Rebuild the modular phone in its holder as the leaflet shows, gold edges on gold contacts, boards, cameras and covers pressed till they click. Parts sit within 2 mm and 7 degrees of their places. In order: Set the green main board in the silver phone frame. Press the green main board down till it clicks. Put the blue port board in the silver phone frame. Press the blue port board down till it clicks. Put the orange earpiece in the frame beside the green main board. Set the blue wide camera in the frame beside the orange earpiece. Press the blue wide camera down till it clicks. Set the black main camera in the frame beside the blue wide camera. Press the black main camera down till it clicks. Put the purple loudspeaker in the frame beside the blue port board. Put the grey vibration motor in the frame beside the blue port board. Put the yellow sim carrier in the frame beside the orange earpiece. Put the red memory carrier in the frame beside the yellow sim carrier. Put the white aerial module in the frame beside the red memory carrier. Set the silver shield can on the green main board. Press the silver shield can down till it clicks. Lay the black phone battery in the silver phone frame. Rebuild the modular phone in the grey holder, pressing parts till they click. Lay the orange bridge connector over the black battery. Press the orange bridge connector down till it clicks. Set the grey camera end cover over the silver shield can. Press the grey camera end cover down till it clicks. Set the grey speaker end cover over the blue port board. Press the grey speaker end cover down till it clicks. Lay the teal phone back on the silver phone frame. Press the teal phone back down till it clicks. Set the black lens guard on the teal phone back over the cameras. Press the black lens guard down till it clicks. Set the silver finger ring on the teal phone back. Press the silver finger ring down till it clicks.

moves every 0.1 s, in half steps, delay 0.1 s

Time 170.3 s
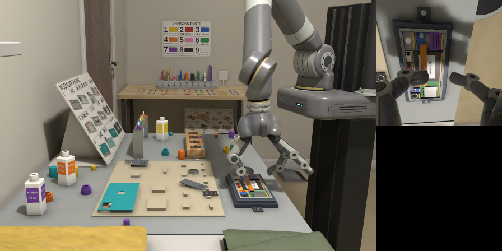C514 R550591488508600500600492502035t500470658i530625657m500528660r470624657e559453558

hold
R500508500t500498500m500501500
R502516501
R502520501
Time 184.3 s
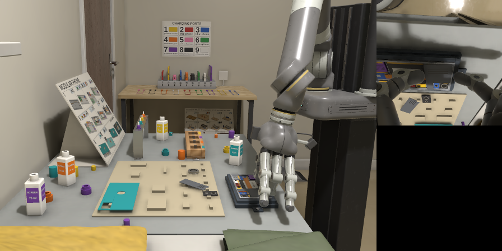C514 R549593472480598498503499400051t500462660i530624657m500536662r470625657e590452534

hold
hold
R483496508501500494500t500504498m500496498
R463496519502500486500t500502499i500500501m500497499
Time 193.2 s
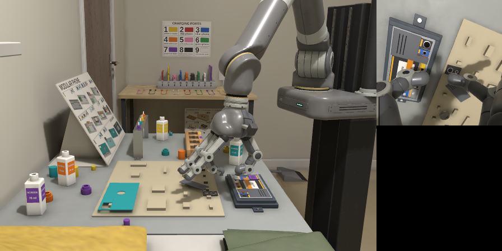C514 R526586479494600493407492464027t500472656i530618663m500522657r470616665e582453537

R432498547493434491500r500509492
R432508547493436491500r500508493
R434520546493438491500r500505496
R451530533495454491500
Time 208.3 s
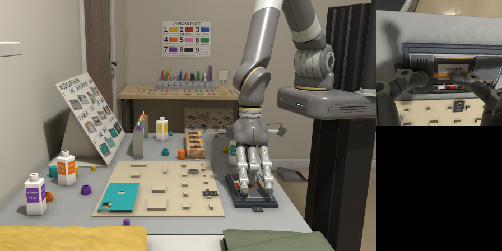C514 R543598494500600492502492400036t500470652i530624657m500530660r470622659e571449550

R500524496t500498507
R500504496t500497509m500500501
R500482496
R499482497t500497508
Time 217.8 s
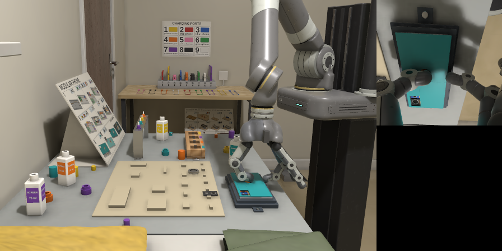C514 R550596490499600494600501503023t500475658i530611667m500521660r470611668e563451555

hold
Rt500501500m500498499
Rt500500499m500499500
Rt500498500m500502500
Rt500497500m500503500
hold
Ri500504498m500503500r500504497
Ri500508495r500508494
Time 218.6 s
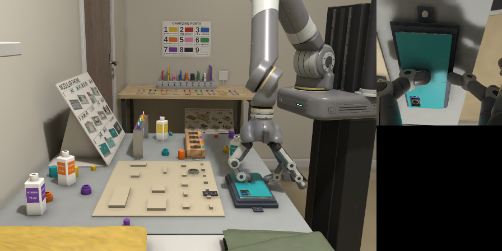C514 R550597489499600494600501503028t500473658i530612666m500524660r470611667e563451555

hold
R500498500
R502496501i500502498
R502490501i500503498r500503498
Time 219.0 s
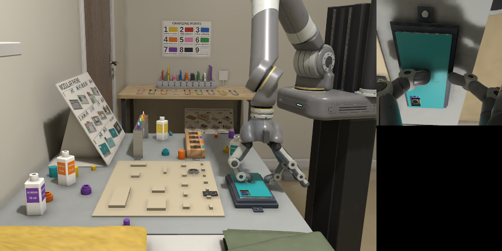C514 R550596489499600494600501503030t500473658i530618662m500525660r470618662e563451555

R499486502i500504496r500504496
R499486502i500504496r500504496
Ri500502498r500502498
Ri500503497r500503497
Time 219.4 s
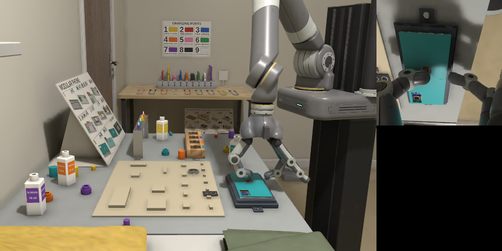C514 R550594490499600494600501503030t500472658i530619662m500525660r470619662e564450557

Ri500503497r500503497
R500500500i500503497r500503497
R501496494502500496500t500496500i500503497m500504500r500503497
R505490485506500492500i500503497r500503497
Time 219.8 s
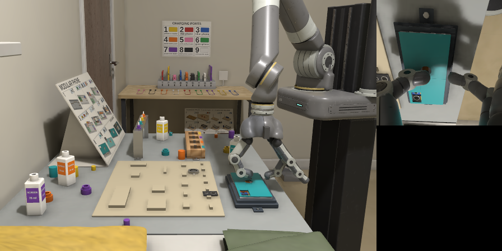C514 R550593489500600495600500503031t500472658i530618663m500526660r470617663e564450557

R505492478507500488500i500503497
R505506478507500488500
R505516485506500492500i500505496r500506495
R503516493i500506495
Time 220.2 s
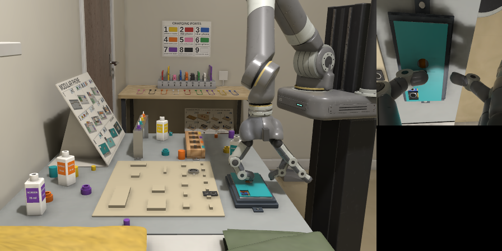C514 R551594485508600500600492502037t500469658i530615665m500529660r470615665e560454555

R500516500
R499520502i500505496r500505496
R500524504i500505496r500505496
R501528507i500505496r500505496
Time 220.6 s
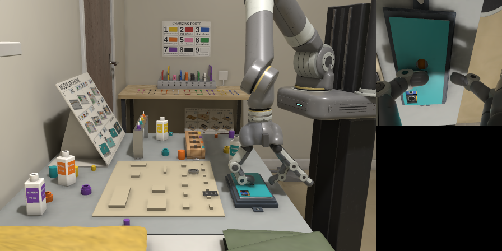C514 R551596485508600500600492502036t500470655i530620661m500529660r470620662e559457553

R505528504t500497505i500503497r500504496
R505524498
R506524496t500495507i500502498
R506528501t500494508
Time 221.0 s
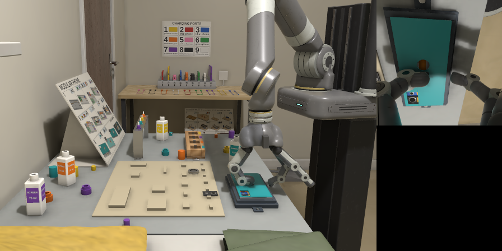C514 R550597485506600500600494502034t500472653i530624658m500529660r470624658e559457552

hold
R506528502t500492509
R506516502t500492510
R506492502t500491511
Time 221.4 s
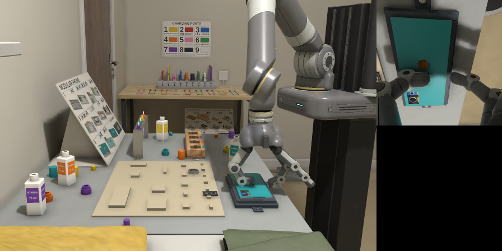C514 R550597485505600499600495502034t500472654i530625657m500529660r470624657e560457551

R504484502501498492500t500490510
R500490500
hold
R500500500t500497501
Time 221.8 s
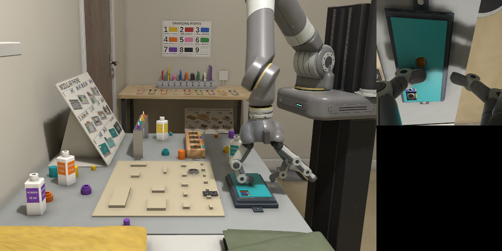C514 R551594485508600500600492503041t500465663i530625657m500529660r470624657e560455553

Rt500498500
Rt500499499
Rt500500498
Rt500501497
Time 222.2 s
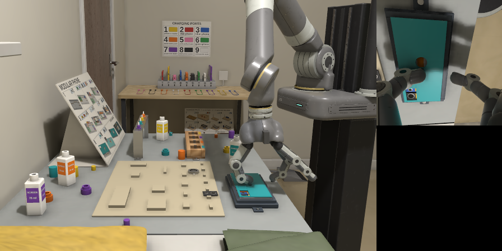C514 R551594485509600500600491503042t500464663i530625657m500529660r470624657e559456554

Rt500503497
Rt500504497
R500502500
R500504500
R500508500t500501499
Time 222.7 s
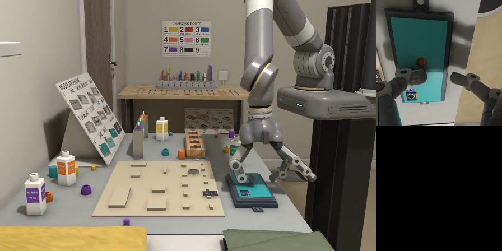C514 R551594485509600500600491503039t500467659i530625657m500529660r470624657e559456554

R499510502
R499508502
hold
hold
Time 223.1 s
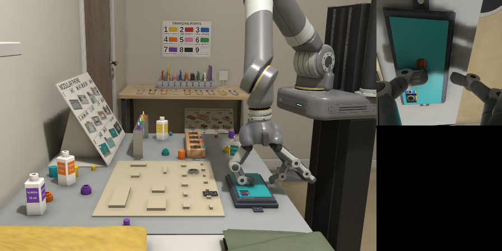C514 R551596485508600500600492503038t500469657i530625657m500529660r470624657e558456553

R492492499500514500500t500504501m500496500
R479482498502530501500t500501500i500499501m500497499r500499501
R459480493501556503500t500505498i500495504m500491496r500495505
R443488490501578503500t500509496i500493506m500485493r500493506
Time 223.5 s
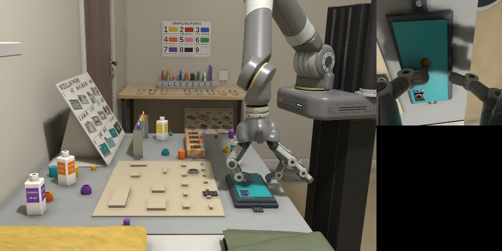C514 R548593484508600499599492486033t500470658i530624657m500527660r470624657e559456553

R436494487503590503500t500499500i500501499m500499500r500501499
R431496488503596503500t500503500i500499501m500496500r500500499
R432498486504596506500t500498502i500505496m500508504r500505495
R433500488505590504500
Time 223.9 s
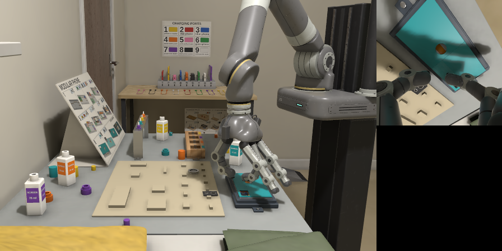C514 R533592482504600497566495425023t500474657i530621660m500520658r470621659e561456551

R444502489504578502500m500505502r500503498
R454504491504564502500
R466504494501546503500
R477506497501530503500
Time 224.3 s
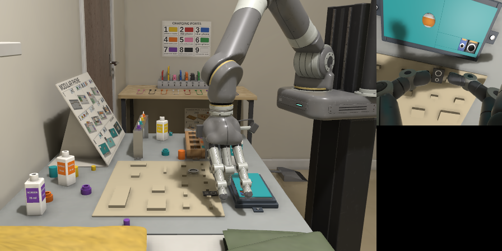C514 R521592479501600499517499401028t500473658i530625657m500525660r470625656e562460545

R487504499502516501500
R496502498500504500500
hold
hold
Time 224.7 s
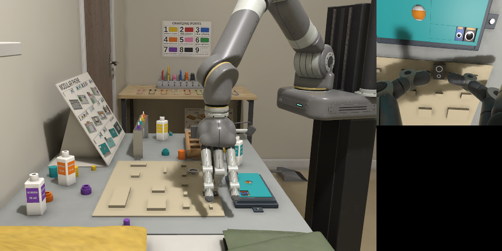C514 R519593479501600500506500400028t500473658i530625657m500525660r470625657e562462543

R500514500
R501528498
R501530498
R500522500
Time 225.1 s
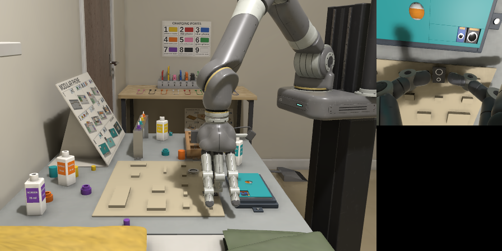C514 R519598479501600500506500400028t500473658i530625657m500525660r470625657e561464541

R499516502
R500512500
R500506500
hold
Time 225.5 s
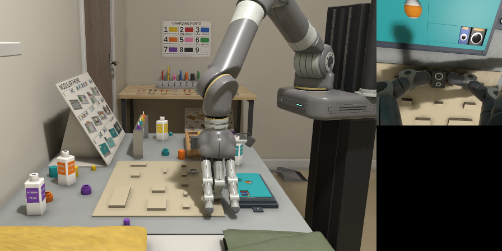C514 R519601479501600500507499400028t500473658i530625657m500525660r470625657e560466541

hold
R500500500
Rt500506500m500496500
hold
Rt500506500m500495500
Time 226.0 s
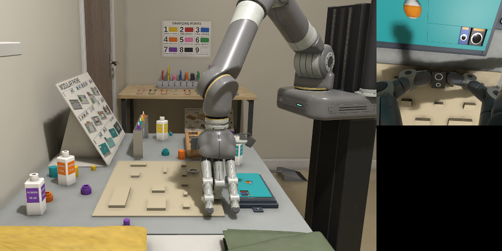C514 R519601479501600499507499400024t500475658i530625657m500523660r470625657e560466541

Rm500495500
Rt500498500m500500501
R499502502i500498501m500499499r500498501
Rt500499499i500497502r500497502
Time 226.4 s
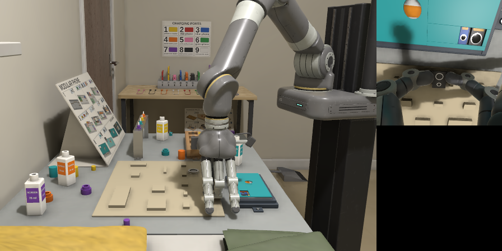C514 R519601479501600499507499400020t500477658i530624657m500521660r470624657e560466541

Rt500501500i500497502m500498499r500496503
Rt500501500i500496503r500496503
R500496500t500505500i500503498m500496500r500503498
R500492500t500501500i500502499m500499500r500502499
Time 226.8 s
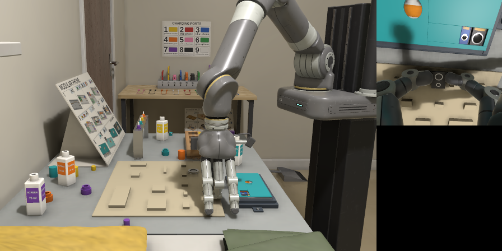C514 R519601479501600499506499400019t500477658i530621660m500520660r470620660e560466541

R500486500i500500501r500500501
R502480501r500498502
R502474501
R500472500t500501499m500498499
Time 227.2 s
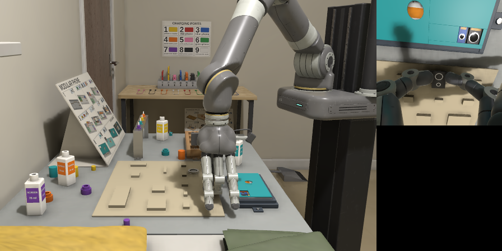C514 R519596479501600499507499400019t500477658i530621660m500520660r470622660e561463542

R500482500i500499501r500499501
hold
hold
R500500500
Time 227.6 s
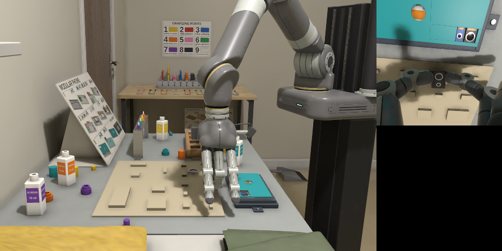C514 R519594479501600499507499400019t500477658i530621661m500520660r470621660e562462543

R501498498500504500500
R507496494500518500500
R515494491500538500500
R526494485501564503500
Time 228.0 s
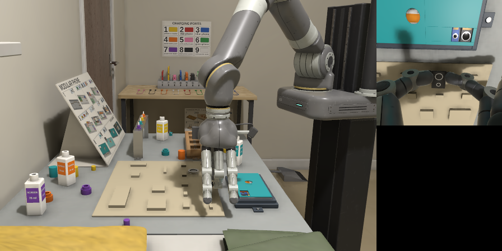C514 R521594478501600499492499400019t500477658i530620661m500520660r470621660e564462541

R536496478501584503500
R539496476501594503500
R539498476501600503500e559498460
R540498474500600500500e559502460
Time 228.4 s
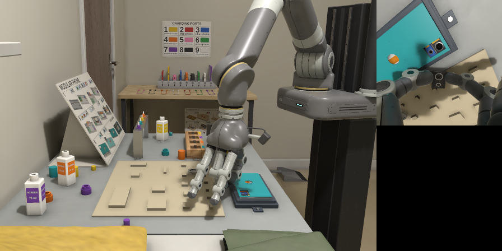C514 R528593474499600500437500423019t500477658i530620661m500520660r470621660e571460536

R540500474500594500500e553504464
R533500479502582501500
R527500483502568501500
R518506488500546500500
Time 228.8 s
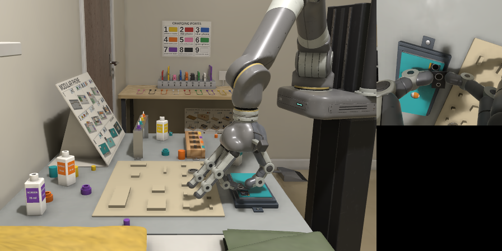C514 R536593468499600502402500480019t500477658i530620661m500520660r470621660e583461528

R511510494500526500500
R503508499500512500500
hold
hold
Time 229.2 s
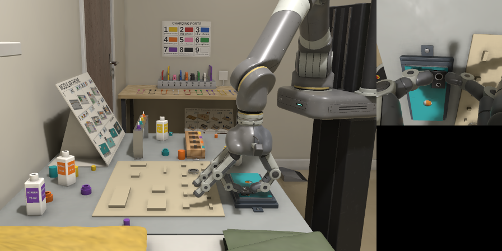C514 R538594467500600502400500499019t500477658i530620661m500520660r470621660e586463525

hold
R500504500
R500508500
R500506500497500501500
R500504500
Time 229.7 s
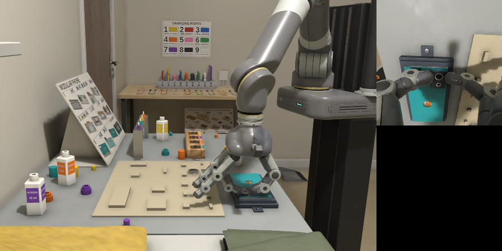C514 R538595467500600502400500498019t500477658i530620661m500520660r470621660e586463525

hold
hold
hold
Rt500501500m500499500
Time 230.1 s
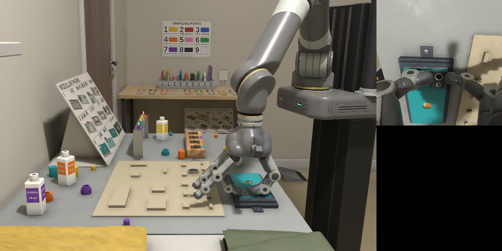C514 R537596467499600501400499498019t500477658i530620661m500520660r470621660e586463525

Rt500501500m500500501
Rt500498500m500502500
Rt500497500m500503500
hold
Ri500502499m500502500r500501499
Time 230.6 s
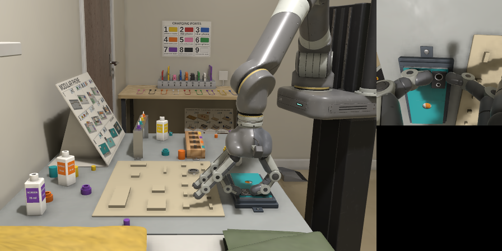C514 R538596467499600501400499498023t500476658i530620661m500522660r470621660e586463525

Ri500503497r500503498
Ri500503497r500503497
R500498500i500503497
R502494501i500505496
R502490501r500502499
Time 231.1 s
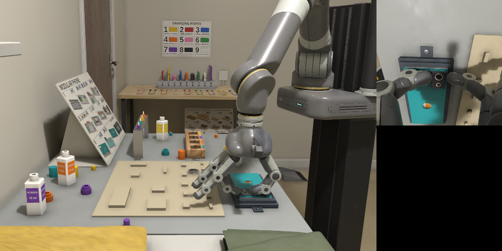C514 R538596467499600501400499498025t500475658i530620661m500523660r470623658e586463525

R500486500
R500488500
R500494500
R499498502
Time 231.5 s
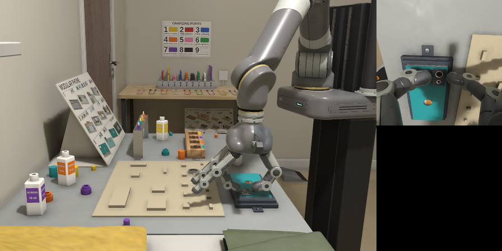C514 R538593467499600501400499498025t500474658i530625657m500523660r470624658e587462526

hold
hold
R484498506500500504500t500494500m500506500
R468496512500500509500
R466498513498500510500
